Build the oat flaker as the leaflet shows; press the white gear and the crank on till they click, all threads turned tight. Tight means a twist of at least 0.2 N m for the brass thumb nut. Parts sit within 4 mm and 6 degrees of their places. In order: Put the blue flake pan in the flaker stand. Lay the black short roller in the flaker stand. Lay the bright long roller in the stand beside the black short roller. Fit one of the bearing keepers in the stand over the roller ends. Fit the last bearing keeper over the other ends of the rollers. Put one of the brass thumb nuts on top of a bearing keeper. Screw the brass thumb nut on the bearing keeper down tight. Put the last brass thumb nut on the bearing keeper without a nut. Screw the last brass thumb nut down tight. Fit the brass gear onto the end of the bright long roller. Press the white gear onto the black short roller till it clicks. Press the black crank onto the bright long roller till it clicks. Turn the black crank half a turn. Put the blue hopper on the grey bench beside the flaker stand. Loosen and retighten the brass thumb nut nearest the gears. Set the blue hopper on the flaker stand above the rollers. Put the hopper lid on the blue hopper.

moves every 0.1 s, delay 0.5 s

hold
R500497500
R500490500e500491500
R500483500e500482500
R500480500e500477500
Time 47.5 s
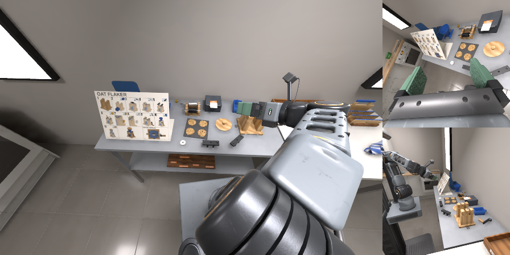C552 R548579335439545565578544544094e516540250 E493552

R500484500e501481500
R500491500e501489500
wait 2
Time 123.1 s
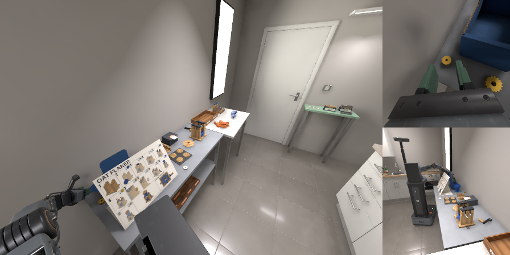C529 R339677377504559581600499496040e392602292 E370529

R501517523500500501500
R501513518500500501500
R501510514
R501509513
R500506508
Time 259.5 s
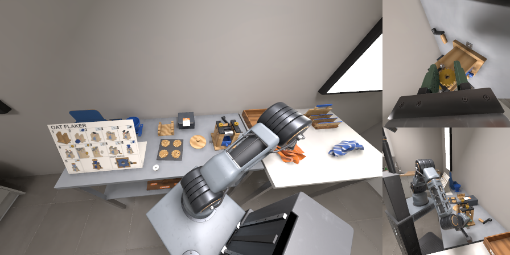C549 R592653374453554570505581441033e563566312 E456549

R495511516
R492507511
R489503505
R488501501
R490500499
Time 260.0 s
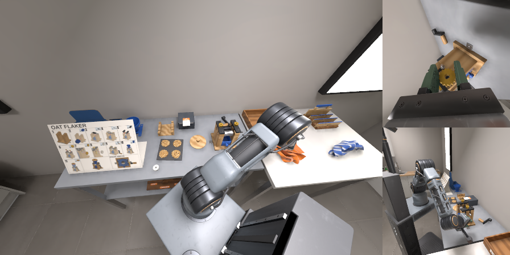C549 R592653376453554570505581441033e564567313 E456549

R492500499
R493499499
R493499499
hold
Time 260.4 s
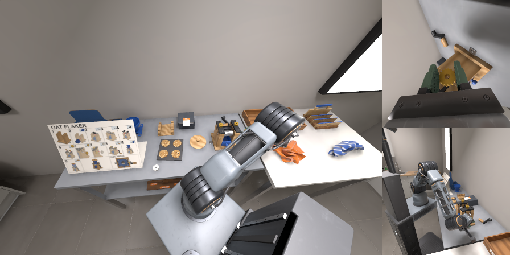C549 R588657381453554570505581441033e563568316 E456549

hold
hold
R494499500
R488499499
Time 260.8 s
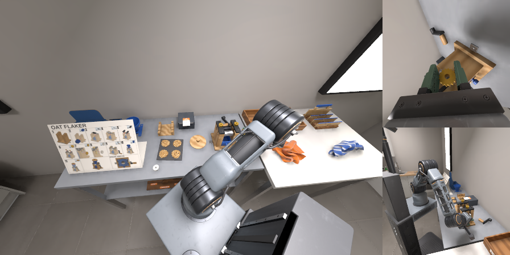C549 R584657380453554570505581441033e561567316 E456549

R486499499
R487499498
R489499499
R491499499
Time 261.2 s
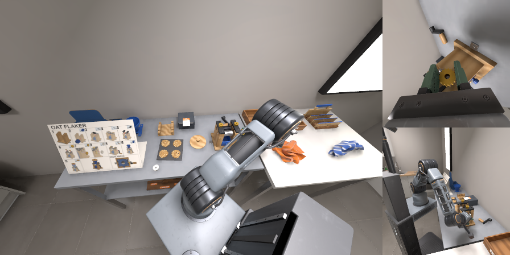C549 R584657380453554570505581441033e561566316 E456549

R495499499
hold
hold
R499499500
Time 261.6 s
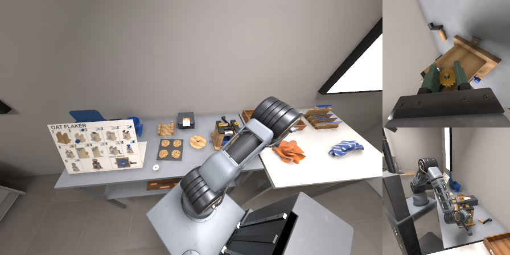C549 R578657380453554570505581441033e558564316 E456549

R498499500
hold
hold
R498500499500500501521
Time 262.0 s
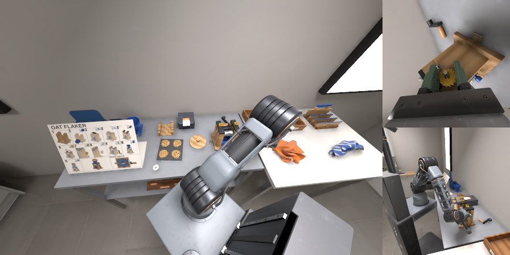C549 R576657380453554570506581441033e558563316 E456549

hold
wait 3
R500500500
R506494495500499499500
R517483487499498499500
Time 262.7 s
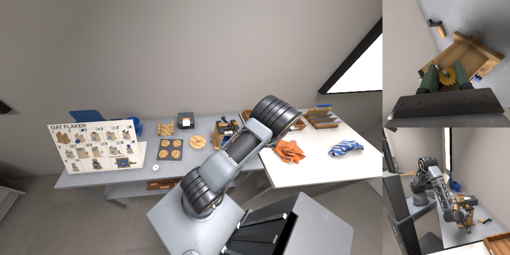C549 R576657380452554570505581441047e558563316 E456549

R518471484497493498500
R508462489495486496500
R495461493494481495500
R485463491493479495500
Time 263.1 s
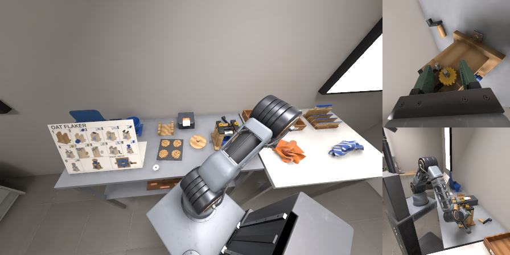C549 R577656379452554569506581441054e558563315 E456549

R478471487493479495500
R471482484494479494500
R466491482494478494500
R465496482494478494500
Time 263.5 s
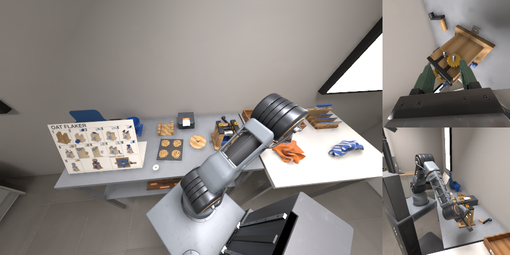C549 R580642373444561557520576439054e554557311 E456549

R464499482495478494500
R464501483495477493500
R463502484496476492500
R463503485496476492500
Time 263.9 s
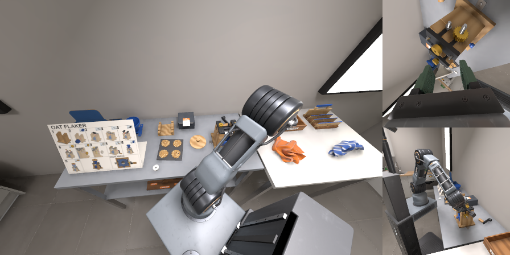C549 R569633367436570531546567442054e545550310 E456549

R462503485497476493500
R462503485497476493500
R462503486498475492500
R462503486499474492500
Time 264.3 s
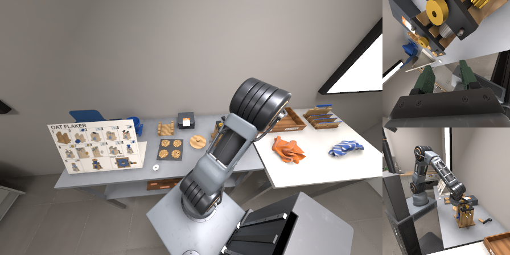C549 R553633359438579504570557457054e535546309 E456549

R462503486499474492500
R462502486499473492500
R463502487500472492500
R463501487501471492500
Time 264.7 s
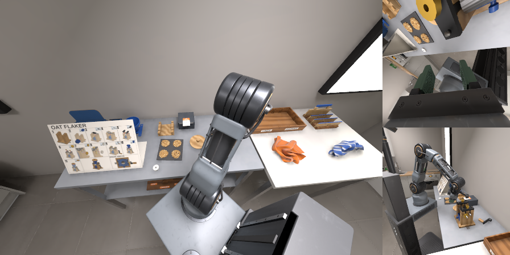C549 R537635353451585480587547484054e525542307 E456549

R464501487502472492500
R464502487502471493500
R464503488502470494500
R463503489503469494500
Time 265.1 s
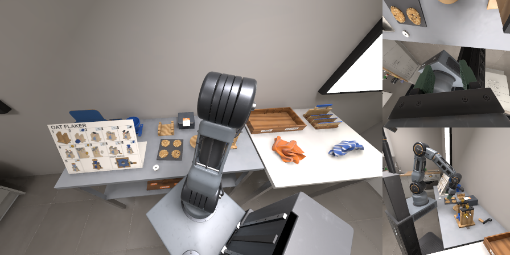C549 R521636347474590464591535520054e515539303 E456549

R464505489504468494500
R464508489504467494500
R465510490504467495500
R465513491504466496500
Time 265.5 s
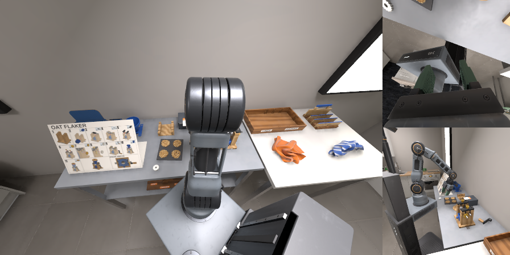C549 R505637342501592461577524559054e508537297 E456549

R465516491504465497500
R466519491504465497500
R467521492504464498500
R467522493504463498500
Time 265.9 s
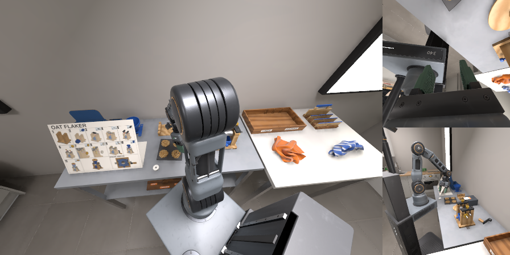C549 R490640337527593474541513590054e503537294 E456549

R467523493504462499500
R467524493504461499500
R467525493503461500500
R467524492503462500500
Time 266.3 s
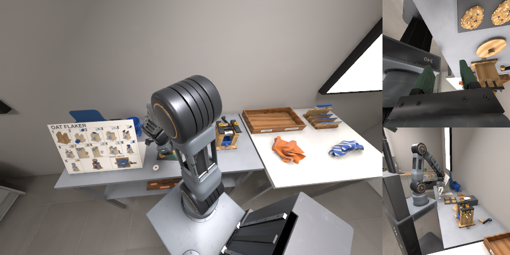C549 R475648333539592498490506599054e495538296 E456549

R467524492502462500500
R468522492501463500500
R473518494501470500500
R483512496501481501500
